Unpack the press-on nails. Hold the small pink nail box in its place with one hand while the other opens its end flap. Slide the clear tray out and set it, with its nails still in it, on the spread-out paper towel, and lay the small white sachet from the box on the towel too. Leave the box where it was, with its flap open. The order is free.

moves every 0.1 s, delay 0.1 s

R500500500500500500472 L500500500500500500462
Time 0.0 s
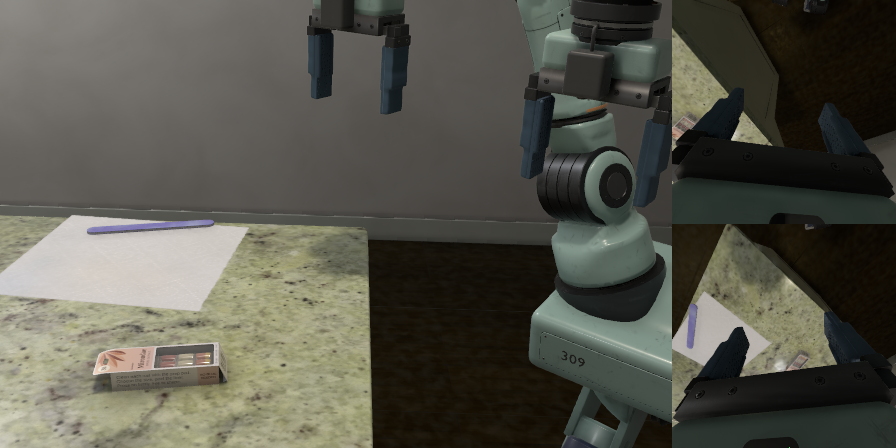C522 R506547454500600500575500434094e565506497 L557552400500600500575500434094e630509405

R499501499500499500500 L499501500501499500500
R498502498500497500500 L497502501502498501500
R496504495501494500500 L494504501503495502500
R494506493501490501500 L490506502505491503500
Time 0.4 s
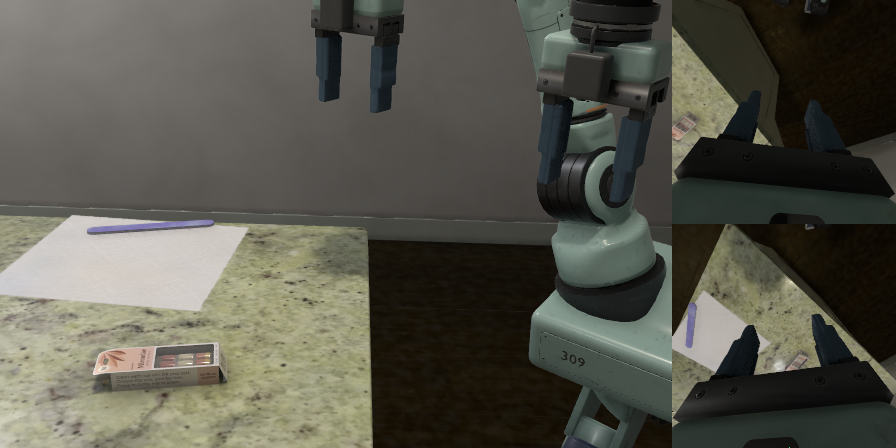C522 R506547454500600500576500435066e565506497 L556552400500600501576501435056e630510405

R491509489502486501500 L487509502507487504500
R488511486502482501500 L483511503510484505500
R486513483503478501500 L480513504511482506500
R485514482503476502500 L477515504512480507500
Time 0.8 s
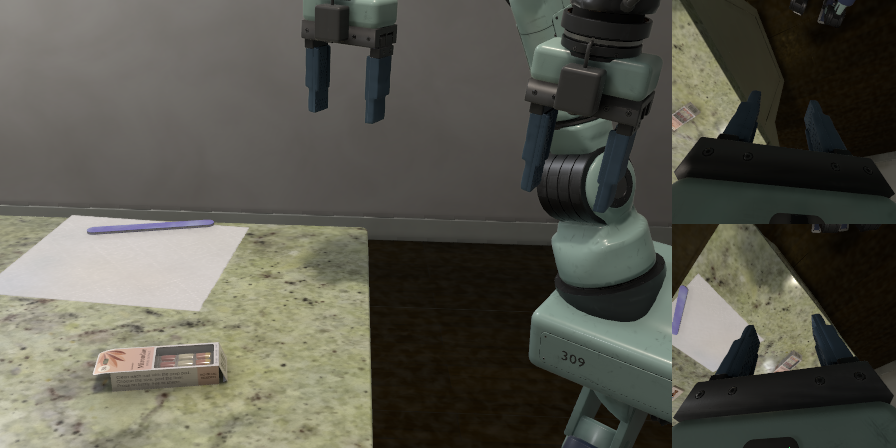C522 R503550450499600502585502447066e562506495 L552555401495599509584509446056e629510404

R484515481503475502500 L476515504513479508500
R484515482502475502500 L476515504513478508500
R484515481502475502500 L476514504513478508500
R484515481502475502500 L475514504513478508500
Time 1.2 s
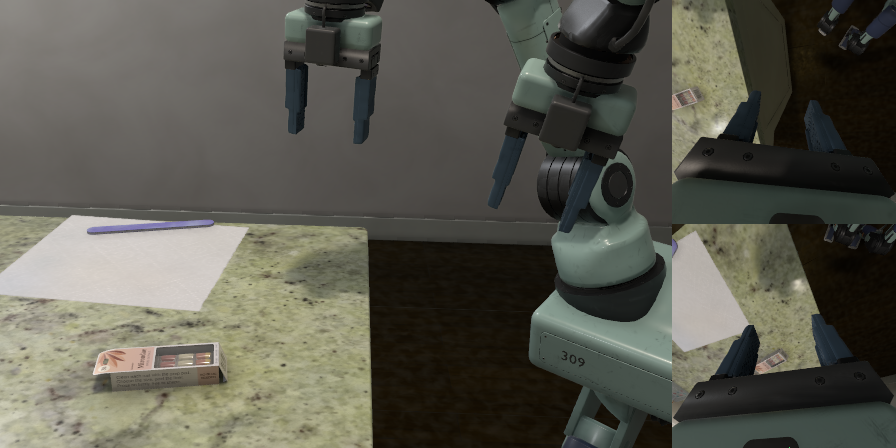C522 R498554445496600504596505472066e557508491 L545560402484597520592522469056e628511402

R484515481503475502500 L475514503513478508500
R484515481503476502500 L475514503514478508500
R484515480503476502500 L475514503514479507500
R484515481503475501500 L476514503513479507500
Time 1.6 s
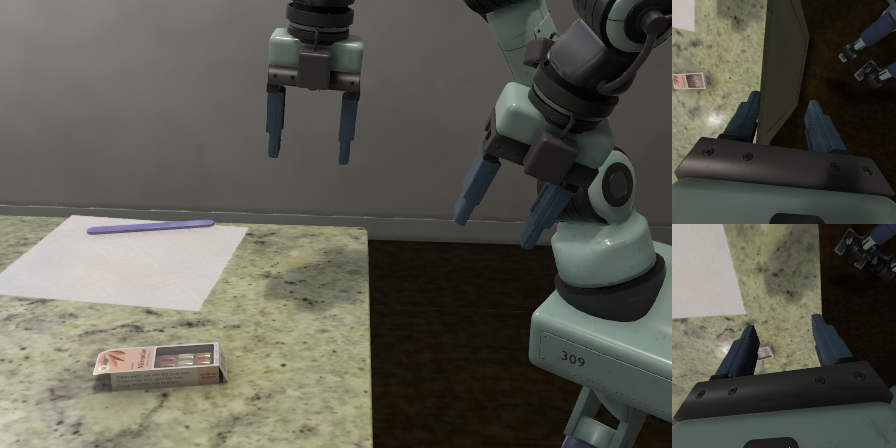C522 R493559439493600506600507499066e552511487 L537564404470591528595532495056e628512400

R483515481503475501500 L475514502513478507500
R483515481503475502500 L475514502513478508500
R483515481503475502500 L475513502513478508500
R484515481503475502500 L476513501513478508500
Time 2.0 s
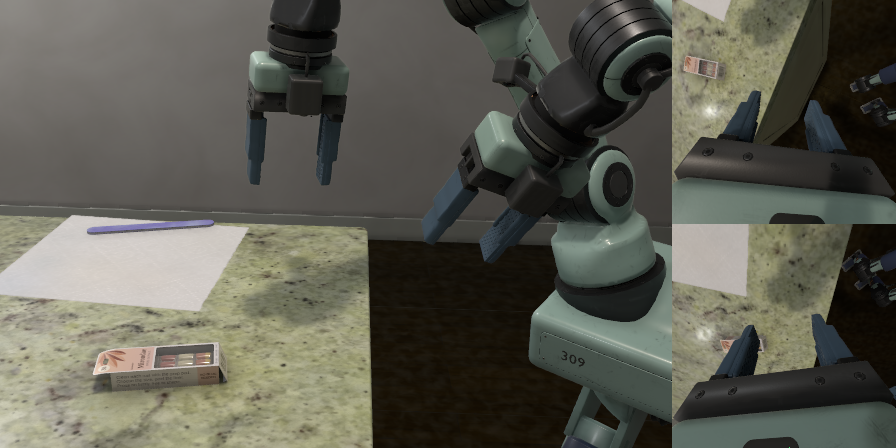C522 R487564433490599507596508526066e546514482 L529569405457584533590538523056e628512399

R484515480502475502500 L476513501513478508500
R484515480502475502500 L476514501513478508500
R484516480502475502500 L475514501513479508500
R484516481503475502500 L476513501513479507500
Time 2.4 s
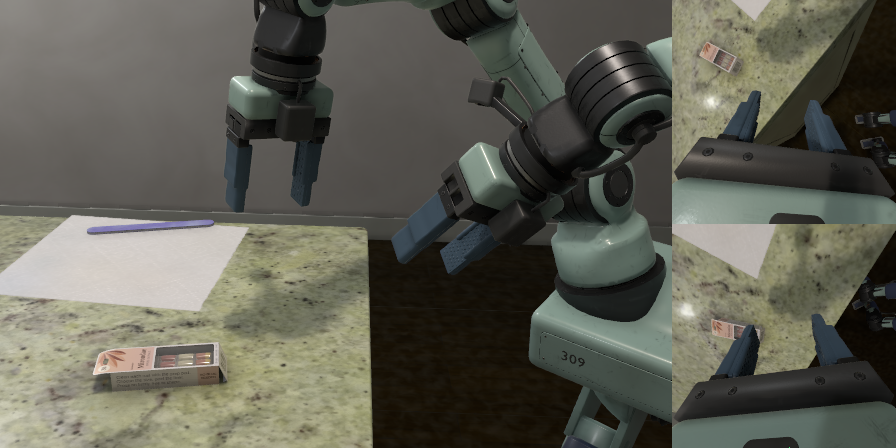C522 R482569427486599507585508552066e542518477 L521573405442575532578539549056e628513398

R484515480503475502500 L476513500513479507500
R483515480503475502500 L476513500513478507500
R484515480503475501500 L476513499513478508500
R484515480503476501500 L476514499513478508500
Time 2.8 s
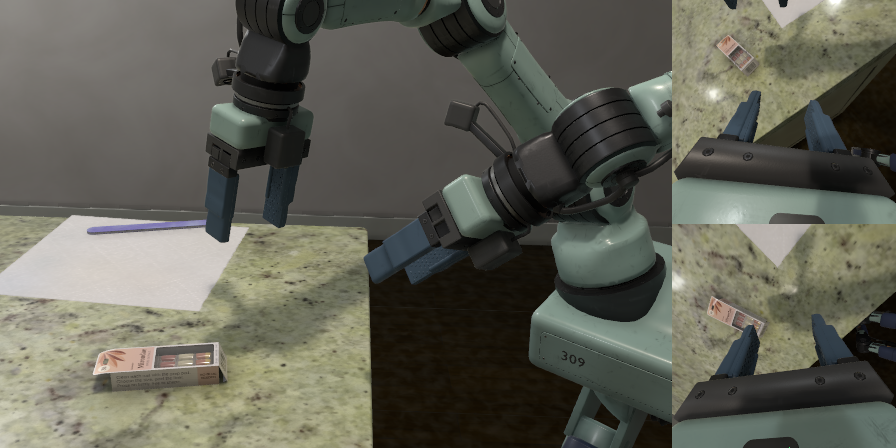C522 R477573421483598506567508573066e538522473 L514577406430566527561536571056e626514397

R484515480503476502500 L477514499513478508500
R484515480502475502500 L477514499513478507500
R484515480502475502500 L477514499513478507500
R484515480502475502500 L477514499513478507500
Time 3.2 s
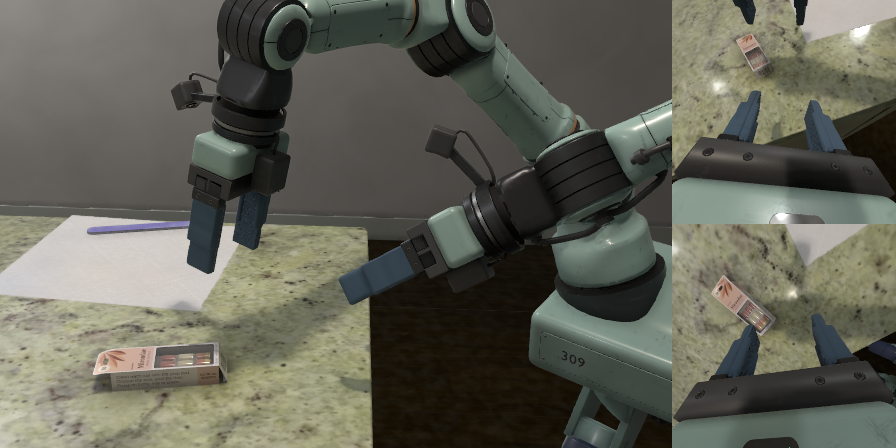C522 R472578415480598504545506589066e534527468 L506582406420557518539528588056e622517395

R483515480503475502500 L477514499513479508500
R484515480503475502500 L477513498513479508500
R484515480503476502500 L478513497513479508500
R485515481503476502500 L479512498513479507500
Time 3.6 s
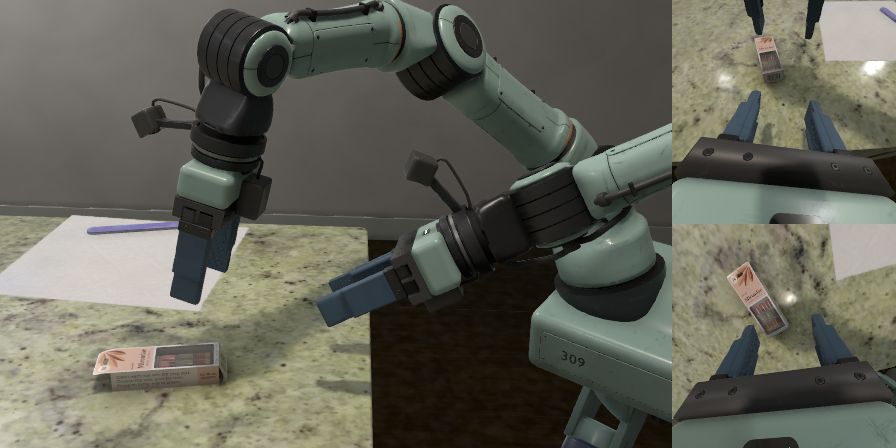C522 R466583408478597501519503598066e531533463 L499586405413548506516517597056e617523390

R486514483502478501500 L481512498511481507500
R488512485502481501500 L483510499510483506500
R490509488501485501500 L487509498508487505500
R493506491501489501500 L490506499506490503500
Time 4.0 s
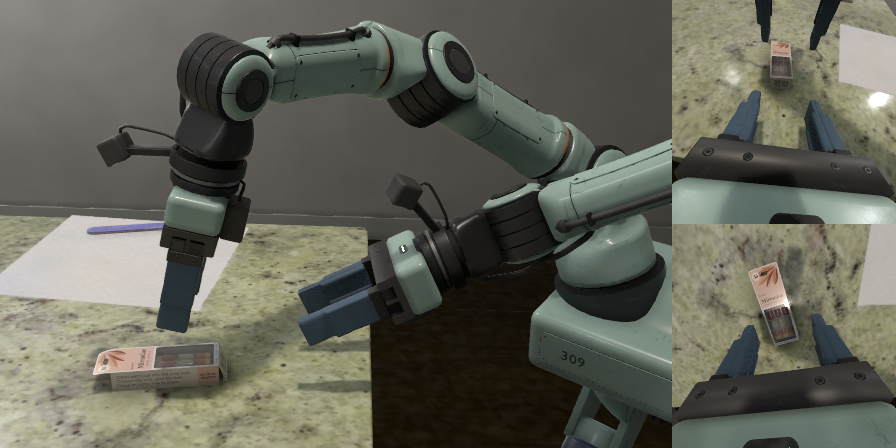C522 R462587403477597498496501600066e528540457 L493590405410542493495505600056e610531386

R496504494 L494504500503494502500
hold
R499501499500499500500
L500500500
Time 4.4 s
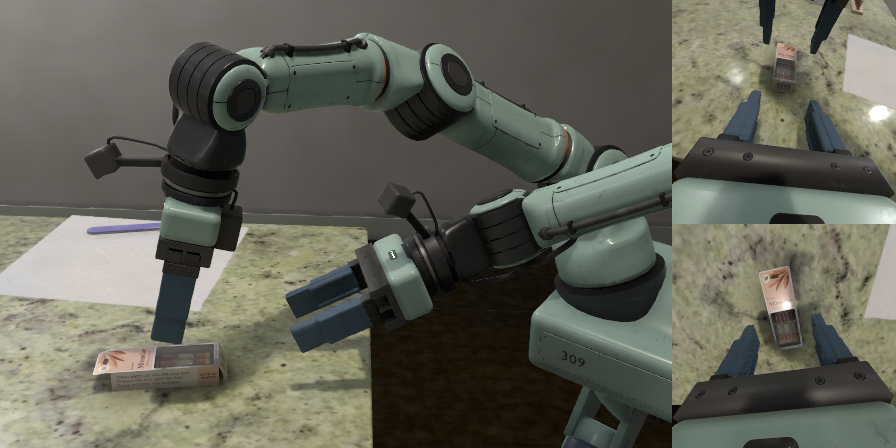C522 R460589401476597497488500599066e528543455 L491591405409541488488500599056e607534387

hold
R500500500
R500501500500500500495 L500500500500500500496
R501504500 L498501500
R501508500500499500495 L496503499500500501500
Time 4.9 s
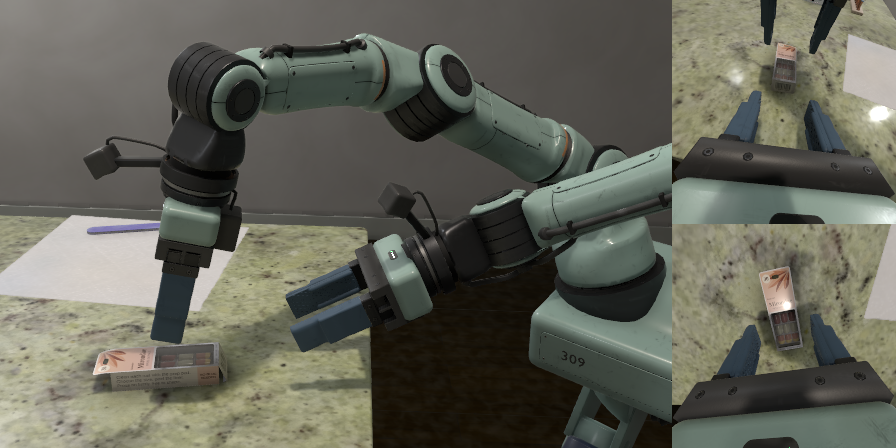C522 R460589401476597497488500599061e527543455 L491591405409541488487500599052e606534387

R501514500500499500495 L492506499
R501518500500499500496 L488508498500499502500
R502522500500499500500 L484510498500499503500
R502523500 L482512498500499503500
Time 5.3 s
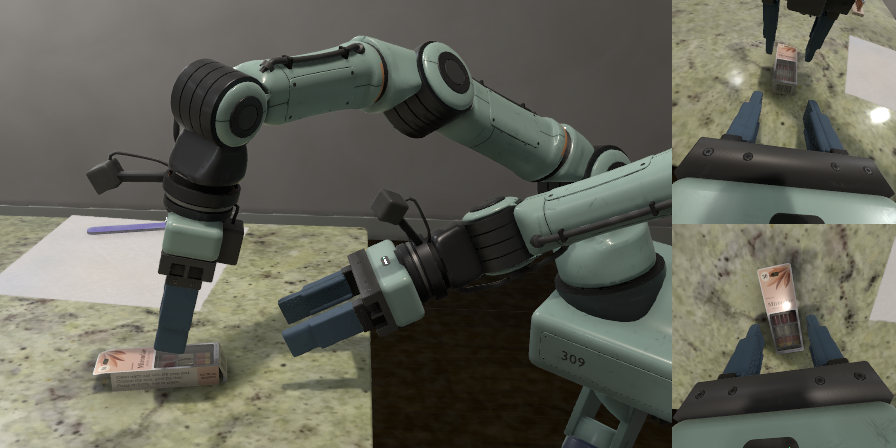C522 R461593401476597497487500599054e527543456 L488593405409540488487500599052e605537386

R501522500 L480512497499499504500
R501520500 L480513497499500504500
R500518500 L482512497
R500515501 L484511498500500503500
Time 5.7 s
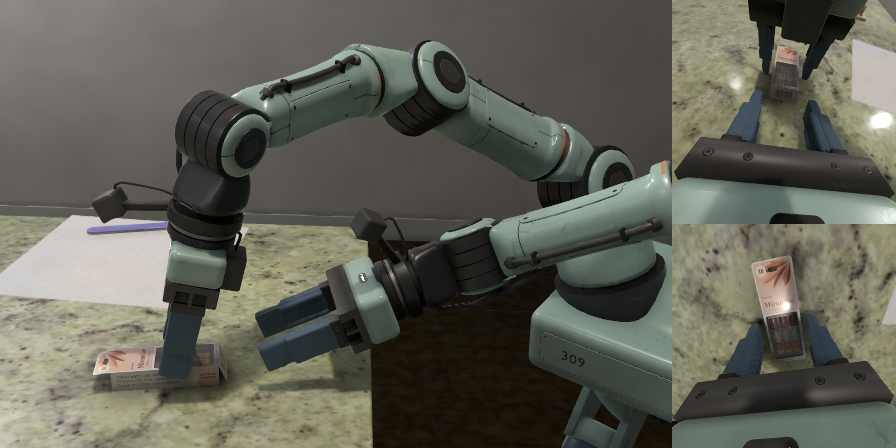C522 R461600401476597497486500599054e526543458 L482597404408536487486500599052e600543386

R500510500 L488508498
R500506500 L491506499500499502500
hold
R500502500
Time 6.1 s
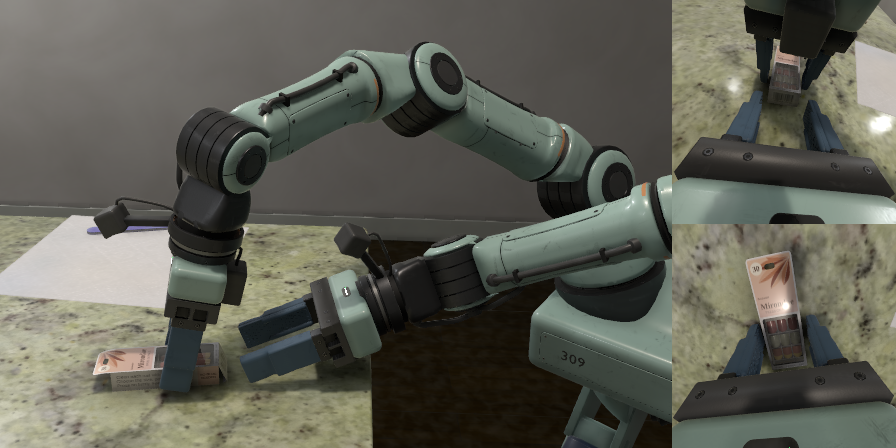C522 R461603401476597497486500599054e526543458 L478600403407534487486500599052e596548386

R500501500
R500500500500500500495 L500500500
hold
R500500500500500500495
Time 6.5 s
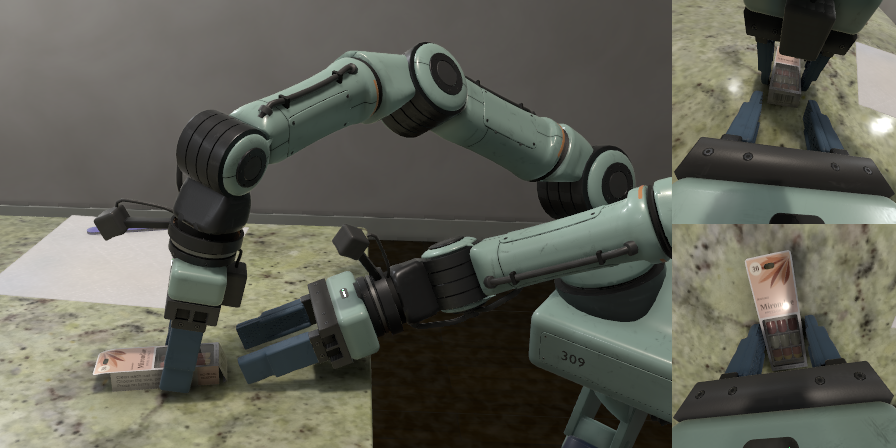C522 R461603401476597497486500599049e525543458 L478600403407533486486500599052e596549387

R500500500500500500495
R500500500500500500495
R500500500500500500495
hold
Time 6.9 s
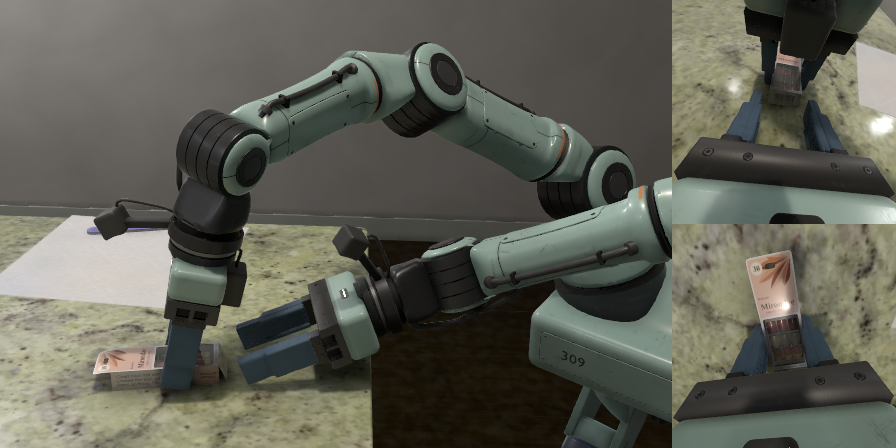C522 R461603401476597497486500599043e525543458 L478600403407533486486500599052e596549387

hold
R500500500500500500495
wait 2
R500499500500500499500 L498500500500500500496
R500499500500500498500 L496500500500500501500
R500498500500500497500 L493500499
R500499500501500497500 L490500498499500502500
R500498500501500496500 L488500498499500503500
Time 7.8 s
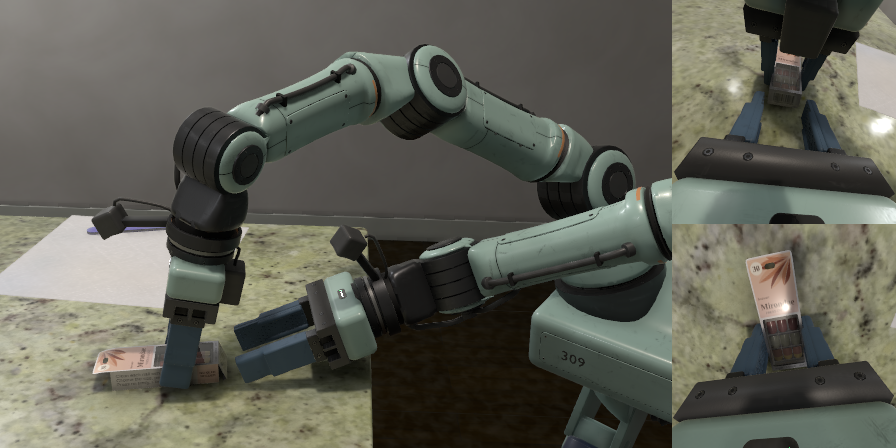C522 R461603401478597497486500599043e525544458 L477600403407533487486500599048e595550387

L488500498499500503500
L490500499500500503500
L492499499
R500500500500500499500
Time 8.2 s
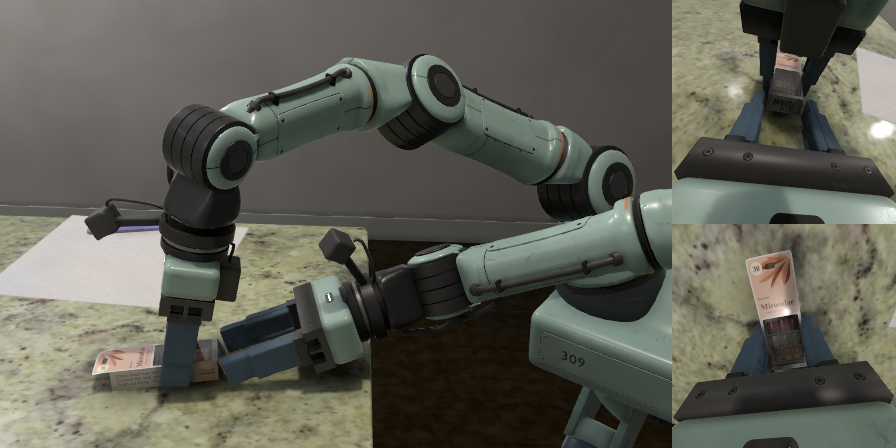C522 R461603401481598497486500599043e525547456 L473600403406530486486500599048e593553387

L498500500500500501500
hold
hold
hold
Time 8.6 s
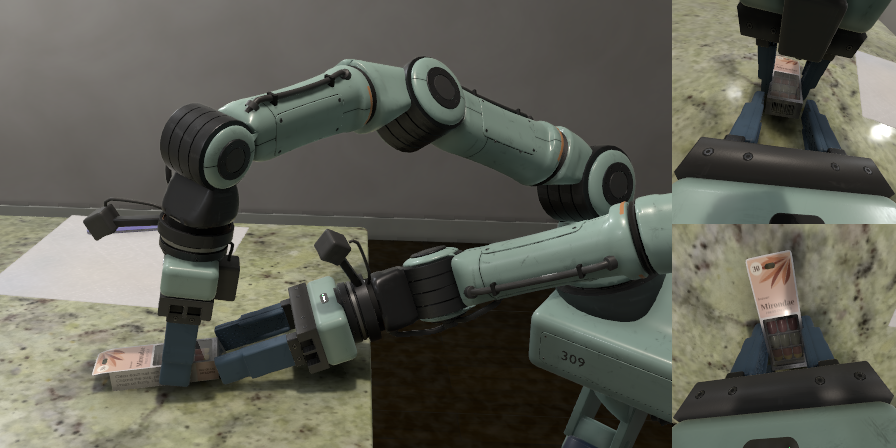C522 R461603401482598497486500599043e525547456 L472600403405529486486500599048e593554388

L500500499500500500497
L500500499500500500496
hold
R500500500 L500500500500500500497
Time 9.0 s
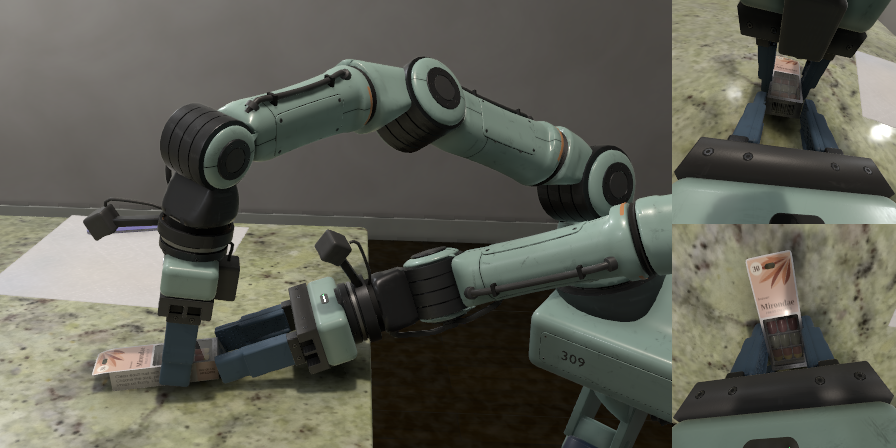C522 R461603401482598498486500599043e525547456 L472600403405529486486500599044e593554388

L500500500
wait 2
R500500500 L502499500
L504497500
L507495501
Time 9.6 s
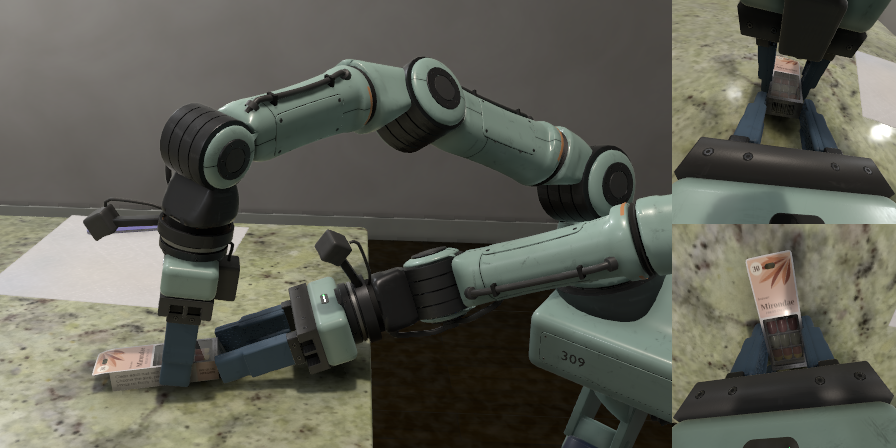C522 R461603401482598497486500599043e525547456 L472600403405529486486500599043e593554387

L508492501
L508491501500500500496
L506491501500500500510
L503493501500500500506
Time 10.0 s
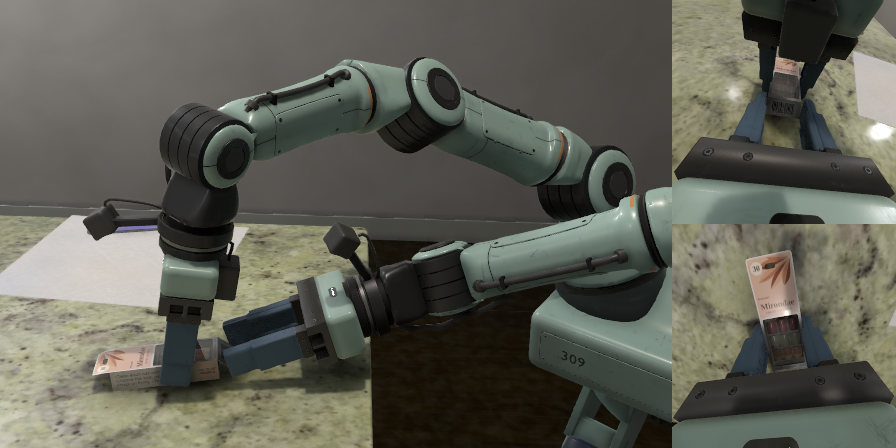C522 R461602401482598497486500599043e525547455 L474598403405529486486500599043e594552387

hold
hold
L500501500
L500503500
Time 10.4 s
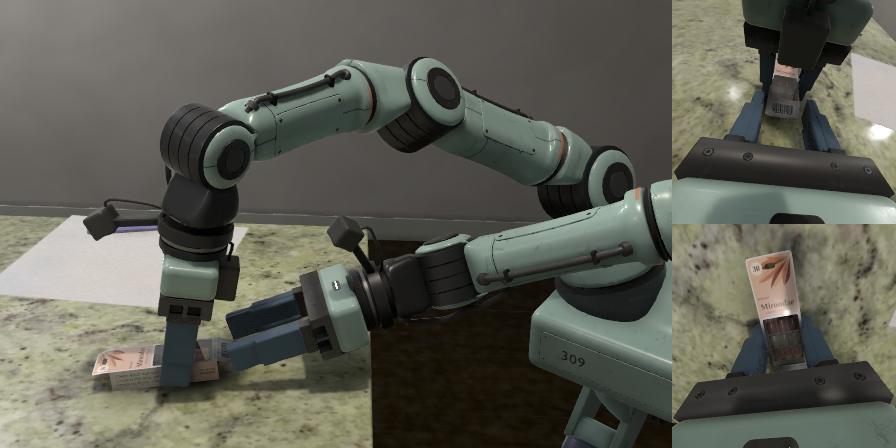C522 R461603401482598497486500599043e525547456 L475596403405529486486500599048e595550387

L500505500
L499507500
L499507500
hold
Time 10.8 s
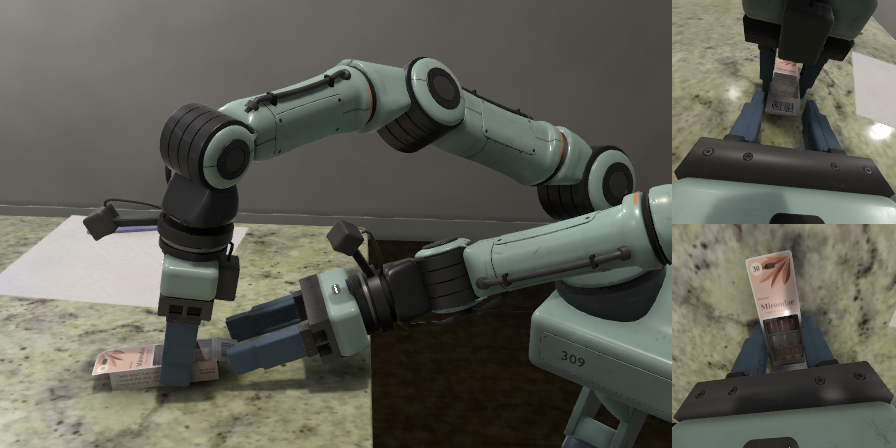C522 R461603401482598497486500599043e525547456 L475598403405529486486500599048e595551386

hold
hold
L500500500500500500497
L500500500500500500496
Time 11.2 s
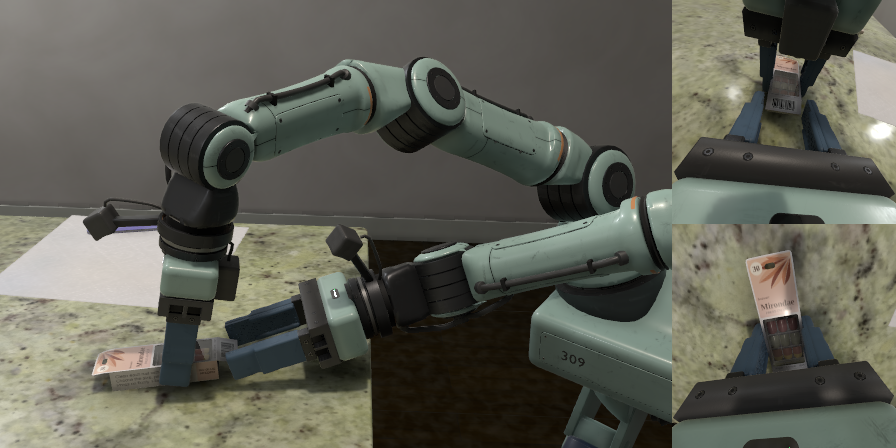C522 R461603401482598497486500599043e525547456 L475599403405529486486500599047e595552386

hold
L500500500500500500497
hold
hold
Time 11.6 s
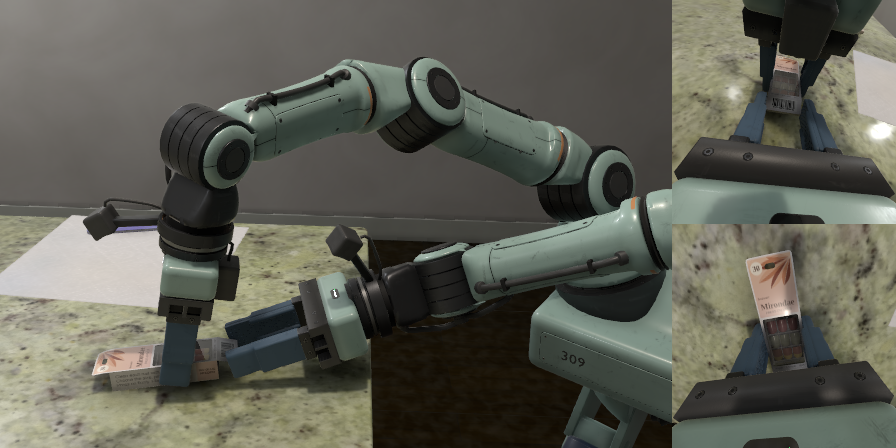C522 R461603401482598497486500599043e525547456 L475599403405529486486500599043e595552386

hold
L501498500
L501495500
L501492500e502491503
L500489500
L499488500
L497487500
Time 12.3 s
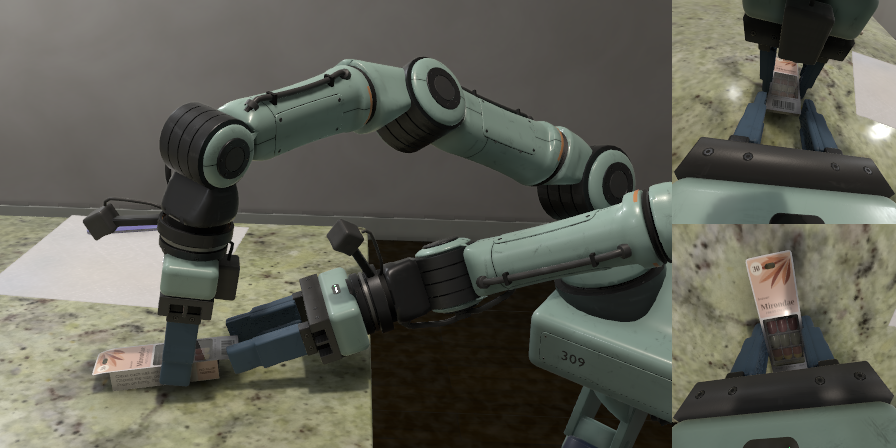C522 R461602401482598497486500599043e525547455 L475597403405529486486500599043e595550387

L495487499
L493489499
L493491499
L493494499500500500509
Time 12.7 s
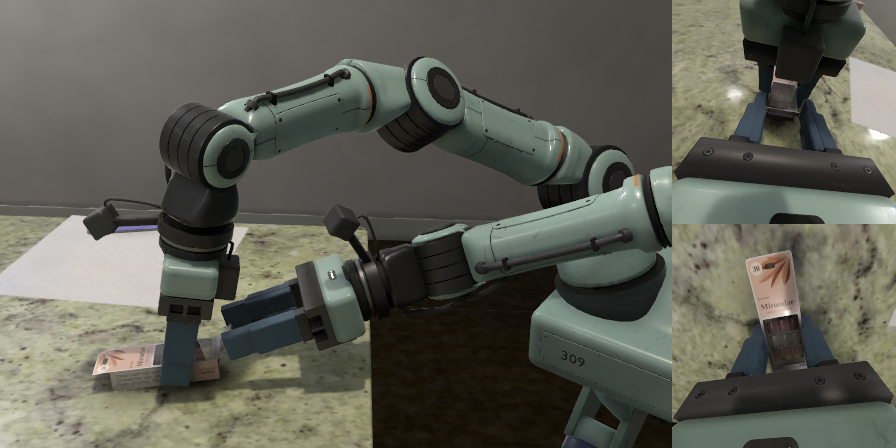C522 R461602401482598498486500599043e525547455 L474593403405529486486500599043e595548389

L495496499
hold
hold
hold
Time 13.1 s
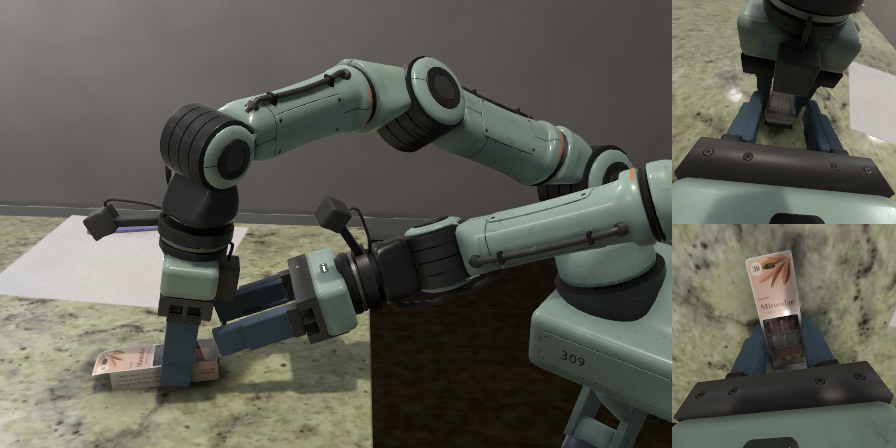C522 R461603401482598497486500599043e525547456 L472591403405529486486500599052e594548390

hold
hold
L504500500500500500508
L509498501
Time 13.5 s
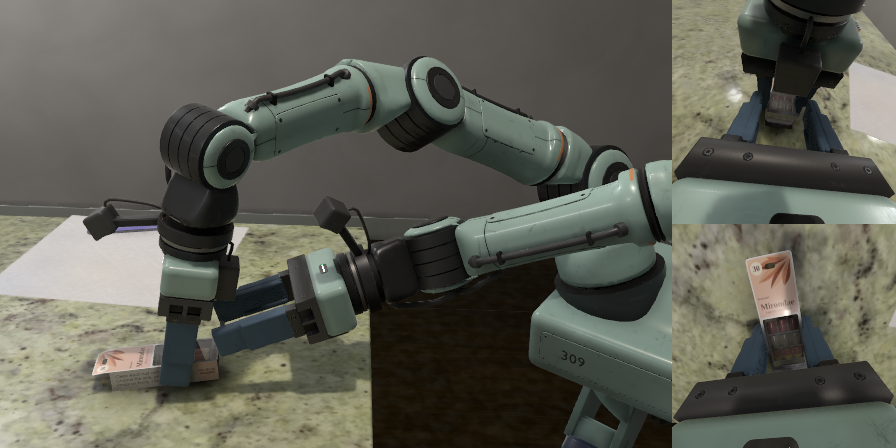C522 R461603401482598497486500599043e525547456 L472591403405529486486500599052e594548390

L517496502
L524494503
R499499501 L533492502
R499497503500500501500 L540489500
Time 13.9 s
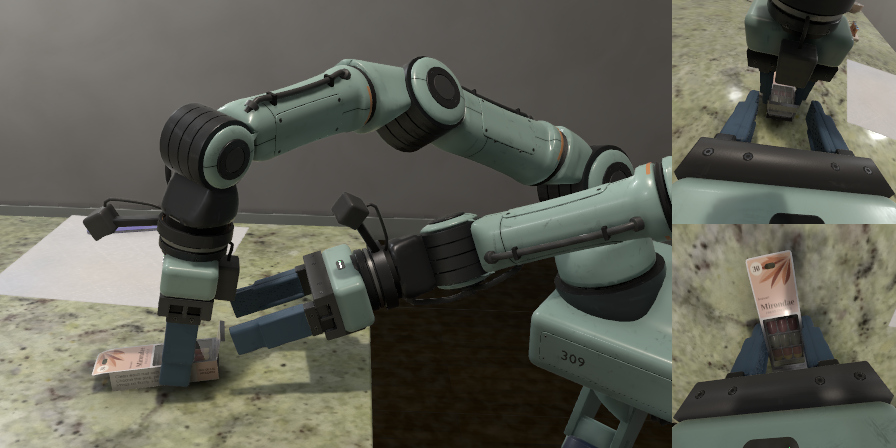C522 R461603401482598497486500599043e525547456 L477590403405529486486500599060e597545388

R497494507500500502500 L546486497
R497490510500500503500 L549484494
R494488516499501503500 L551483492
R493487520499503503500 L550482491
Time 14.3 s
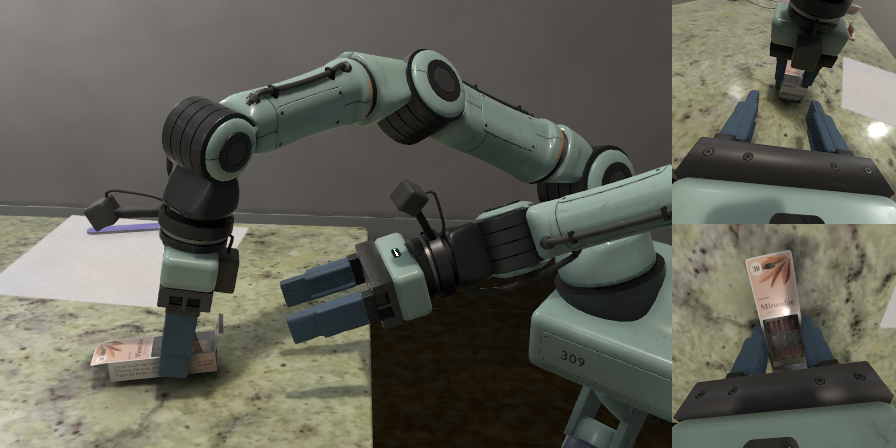C522 R460601403480598497486500599043e525545457 L491586402405529486486500599060e607538383

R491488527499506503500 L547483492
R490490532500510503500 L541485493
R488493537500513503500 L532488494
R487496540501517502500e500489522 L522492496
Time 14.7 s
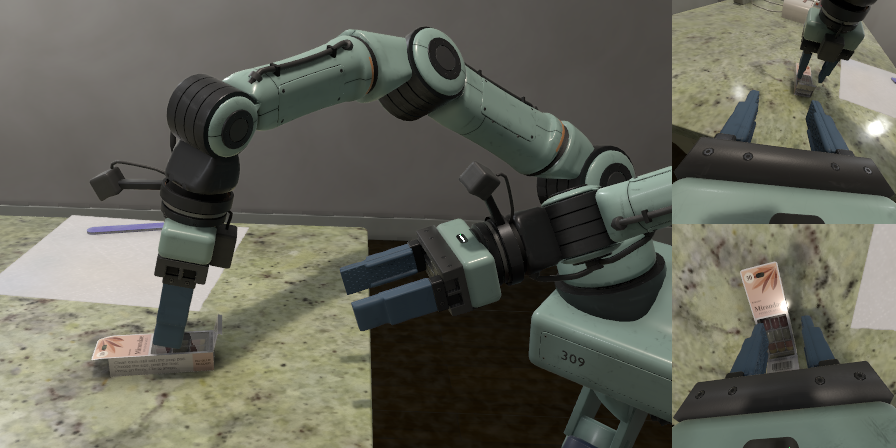C522 R458597412476597498493500600043e526540464 L506580399405529486486500599060e620529380

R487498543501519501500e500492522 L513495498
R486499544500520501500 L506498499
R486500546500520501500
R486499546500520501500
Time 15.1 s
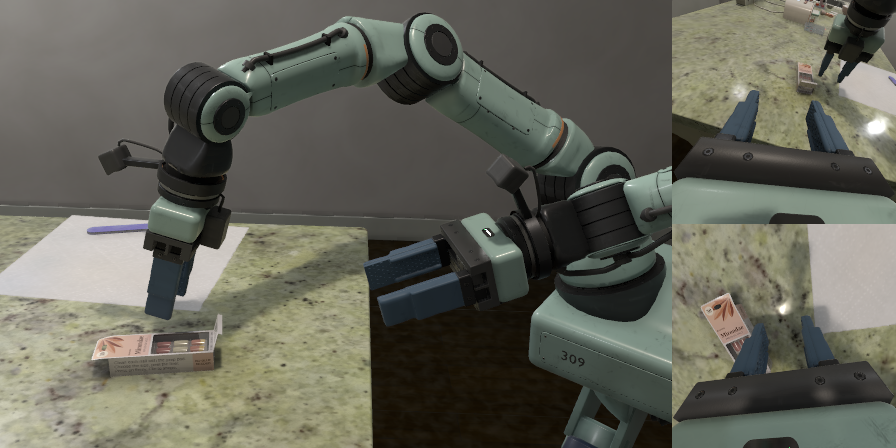C522 R454596425475597504513500599043e526536470 L510579398405529486486500599060e626526380

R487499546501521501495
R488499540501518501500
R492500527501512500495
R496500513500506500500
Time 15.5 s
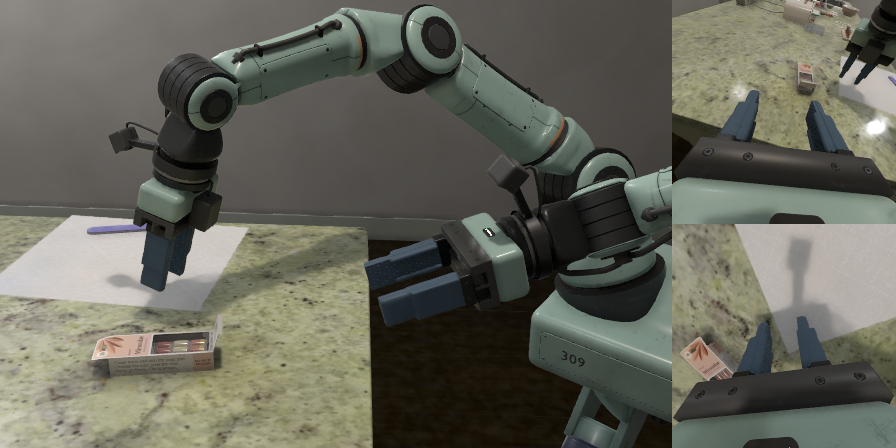C522 R450596439475596509534499594030e526534476 L510579398405529486486500599060e626526380

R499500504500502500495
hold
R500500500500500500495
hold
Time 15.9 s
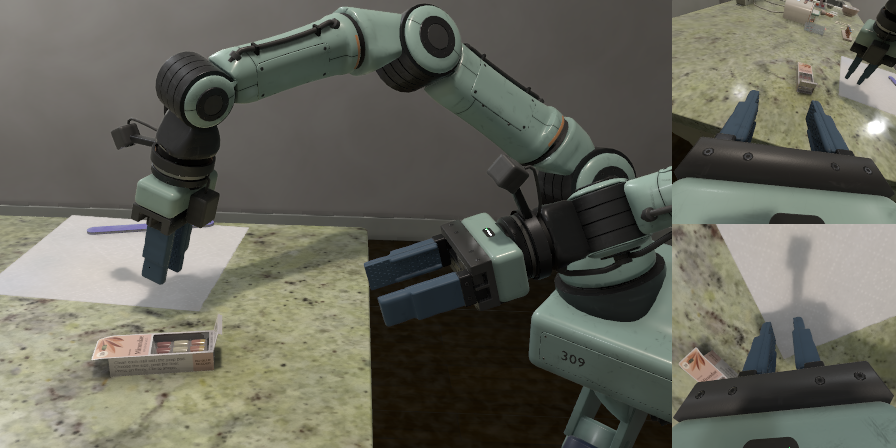C522 R450596441476596510537499593020e526534477 L510579398405529486486500599060e626526380

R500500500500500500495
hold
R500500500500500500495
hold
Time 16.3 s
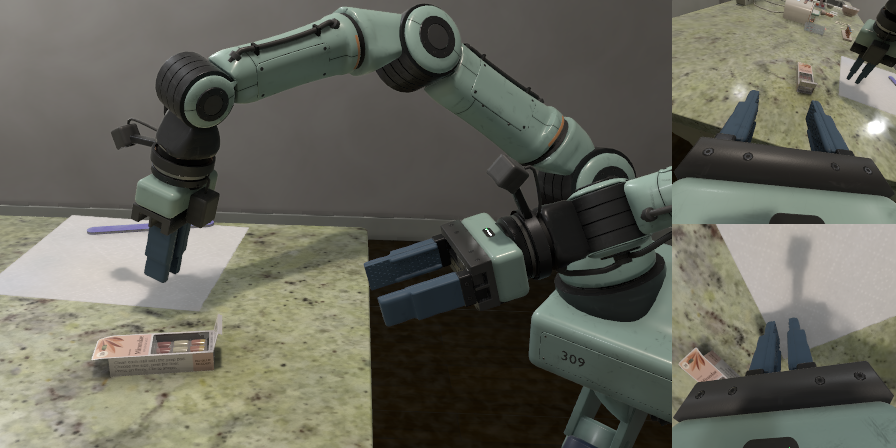C522 R450596441476596510537499593009e526534477 L510579398405529486486500599060e626526380

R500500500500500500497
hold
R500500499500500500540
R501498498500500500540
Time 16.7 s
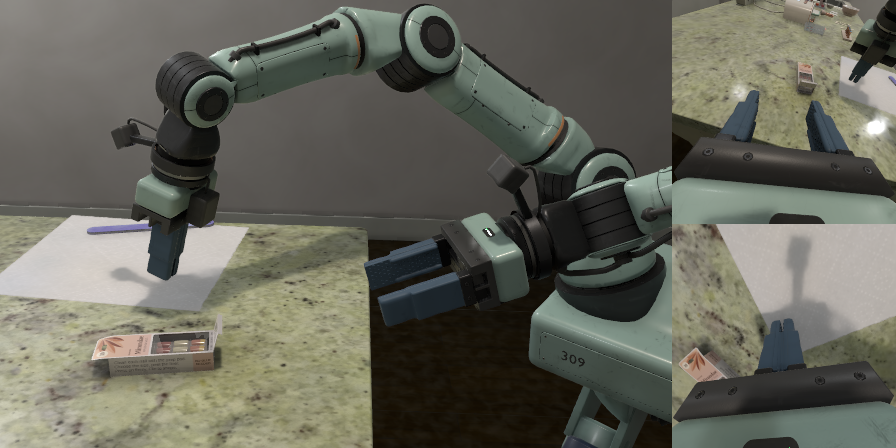C522 R450596441476596510537499593003e526534477 L510579398405529486486500599060e626526380

R502496495500500500540
R504492488500498500531
R506490481500496500500
R508489472500492500500
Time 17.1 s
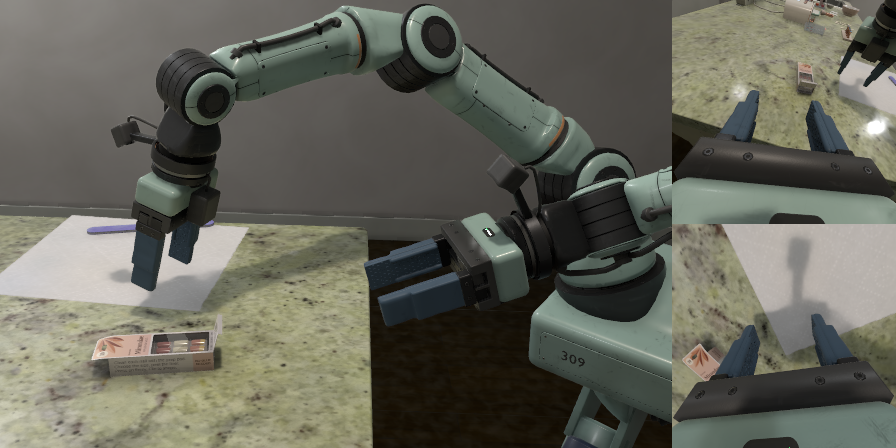C522 R450595439476596510537500593066e526534476 L510579398405529486486500599060e626526380

R510489465500488499500
R512491460500484499500
R513493457500480499500
R514495456499478499500
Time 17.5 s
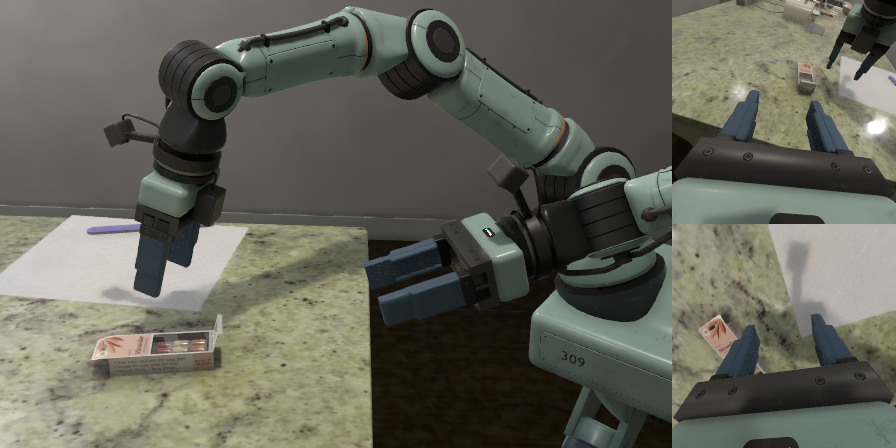C522 R453591428475597507524499597066e526535471 L510579398405529486486500599060e626526380

R514496455499477499500
R513497457499479499500
R512497462500481500500
R509498470500485500500
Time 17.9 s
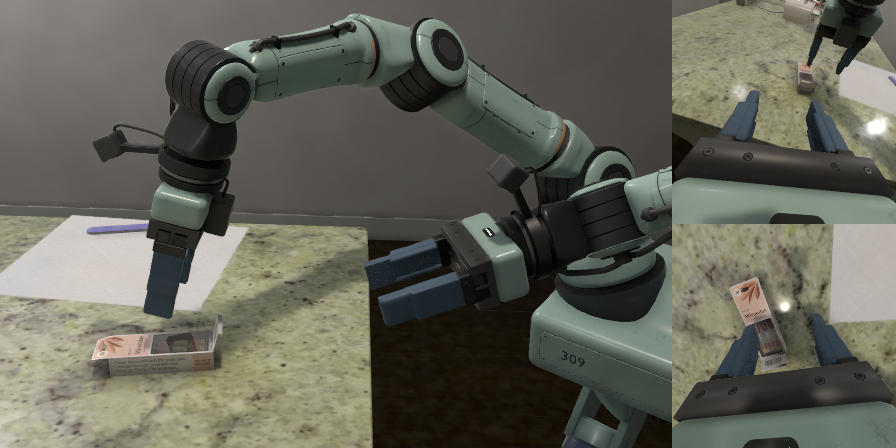C522 R457590414476597500500500600066e527537466 L510579398405529486486500599060e626526380

R507498478500489500500
R504499487500493499500
hold
hold
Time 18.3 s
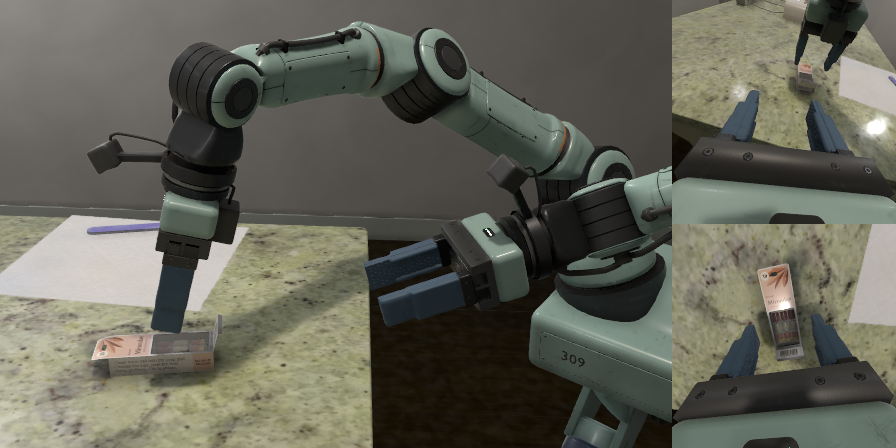C522 R459589407476597497488500599066e527540461 L510579398405529486486500599060e626526380

hold
hold
R500504500500500500495
R500509500
R500517500500500500495
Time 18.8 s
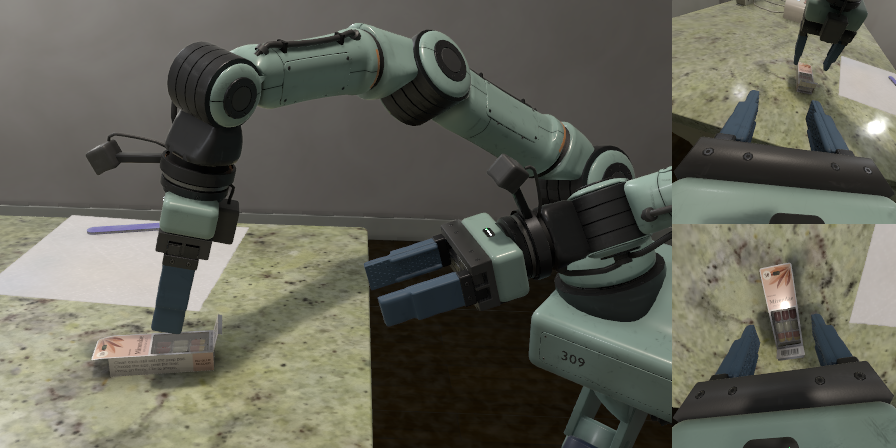C522 R459590407476597497487500599061e527540461 L510579398405529486486500599060e626526380

R500522501
R500526501
R500525500
R500523500
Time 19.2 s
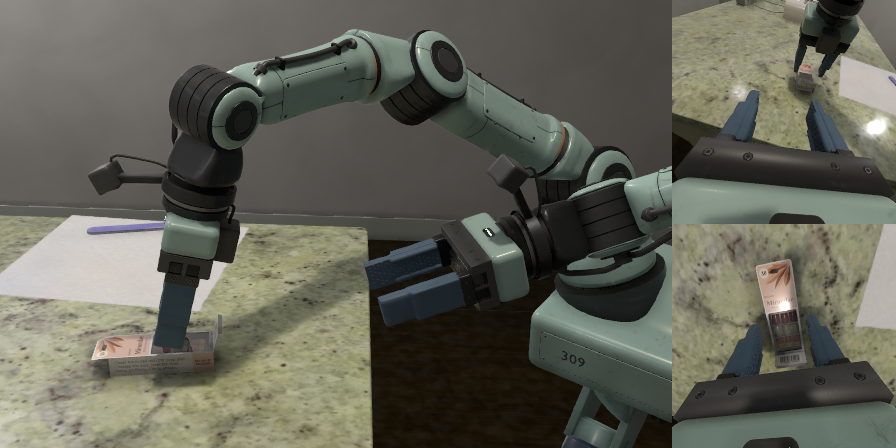C522 R459596407476597497487500599056e526541462 L510579398405529486486500599060e626526380

R500519500
R500514500
R500508500
R500504500
